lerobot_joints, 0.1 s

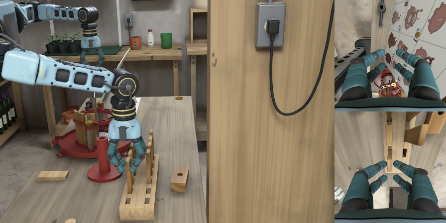R joints 84 78 -102 95 88 -72 29, 439 -442 131, 0 1 -100, 98 -21 0, 12, tips 18 -14 131, 19 14 131, -19 15 131, -19 -15 131. L joints 118 88 -119 128 90 -88 -141, 362 338 231, 0 0 -100, 100 -1 0, 21, tips 18 19 131, 19 -18 131, -19 -19 131, -19 19 131. Torso joints 750. Base. Camera 387 -1365 596, 16 93 -33, 98 -18 -3
{"right_j1.pos": 84.5, "right_j2.pos": 78.4, "right_j3.pos": -102.2, "right_j4.pos": 94.5, "right_j5.pos": 87.7, "right_j6.pos": -72.2, "right_j7.pos": 28.7, "right_grip.pos": 11, "right_thumb_x.pos": 18.1, "right_thumb_y.pos": -14.2, "right_thumb_z.pos": 131.3, "right_index_x.pos": 18.6, "right_index_y.pos": 14.2, "right_index_z.pos": 130.9, "right_middle_x.pos": -18.6, "right_middle_y.pos": 14.6, "right_middle_z.pos": 131.1, "right_ring_x.pos": -18.6, "right_ring_y.pos": -14.6, "right_ring_z.pos": 131.1, "left_j1.pos": 117.8, "left_j2.pos": 88.0, "left_j3.pos": -119.4, "left_j4.pos": 127.8, "left_j5.pos": 89.6, "left_j6.pos": -88.1, "left_j7.pos": -141.3, "left_grip.pos": 19, "left_thumb_x.pos": 18.4, "left_thumb_y.pos": 19.1, "left_thumb_z.pos": 131.2, "left_index_x.pos": 18.6, "left_index_y.pos": -18.5, "left_index_z.pos": 130.7, "left_middle_x.pos": -18.6, "left_middle_y.pos": -19.0, "left_middle_z.pos": 130.9, "left_ring_x.pos": -18.6, "left_ring_y.pos": 18.8, "left_ring_z.pos": 130.9, "t1.pos": 750.1, "forward.pos": 0.0, "left.pos": 0.0, "turn_left.pos": 0.0}

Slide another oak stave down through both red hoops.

{"right_j1.pos": 84.5, "right_j2.pos": 78.4, "right_j3.pos": -102.2, "right_j4.pos": 94.5, "right_j5.pos": 87.7, "right_j6.pos": -72.2, "right_j7.pos": 28.7, "right_grip.pos": 0, "right_thumb_x.pos": 18.1, "right_thumb_y.pos": -9.3, "right_thumb_z.pos": 131.3, "right_index_x.pos": 18.6, "right_index_y.pos": 9.3, "right_index_z.pos": 130.9, "right_middle_x.pos": -18.6, "right_middle_y.pos": 9.7, "right_middle_z.pos": 131.1, "right_ring_x.pos": -18.6, "right_ring_y.pos": -9.7, "right_ring_z.pos": 131.1, "left_j1.pos": 117.8, "left_j2.pos": 88.0, "left_j3.pos": -119.4, "left_j4.pos": 127.7, "left_j5.pos": 89.6, "left_j6.pos": -88.1, "left_j7.pos": -141.3, "left_grip.pos": 20, "left_thumb_x.pos": 18.4, "left_thumb_y.pos": 19.2, "left_thumb_z.pos": 131.2, "left_index_x.pos": 18.6, "left_index_y.pos": -18.8, "left_index_z.pos": 130.8, "left_middle_x.pos": -18.6, "left_middle_y.pos": -19.3, "left_middle_z.pos": 130.9, "left_ring_x.pos": -18.6, "left_ring_y.pos": 19.6, "left_ring_z.pos": 131.0, "t1.pos": 750.1, "forward.pos": 0.2, "left.pos": 0.2, "turn_left.pos": 0.0}
